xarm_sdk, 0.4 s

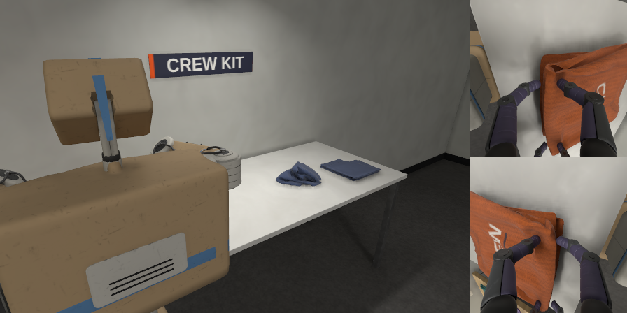R 339 -94 866, 41 0 -91, -91 -2 -41, 26, tips 0 -22 146, 0 21 147. L 333 107 867, 41 1 -91, 91 2 41, 27, tips 0 22 146, 0 -21 147. Base. Camera -599 102 1633, 77 -52 -37, -56 -83 1
right.set_servo_cartesian([339.3, -94.2, 866.5, -155.9, -0.3, -88.9])
right.set_gripper_position(175)
right.move_thumb(0.0, -21.6, 145.8)
right.move_index(0.0, 20.9, 146.6)
left.set_servo_cartesian([333.3, 106.7, 867.4, 156.1, 0.1, 91.0])
left.set_gripper_position(179)
left.move_thumb(0.0, 21.8, 146.0)
left.move_index(0.0, -21.3, 146.7)
base.move(0.0, 0.0, 0.0)

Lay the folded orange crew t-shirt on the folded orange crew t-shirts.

right.set_servo_cartesian([337.2, -94.4, 926.0, -156.7, -0.4, -88.9])
right.set_gripper_position(533)
right.move_thumb(0.0, -48.6, 145.9)
right.move_index(0.0, 47.5, 146.7)
left.set_servo_cartesian([331.6, 106.4, 926.1, 157.2, 0.1, 90.9])
left.set_gripper_position(533)
left.move_thumb(0.0, 47.8, 146.1)
left.move_index(0.0, -48.1, 146.8)
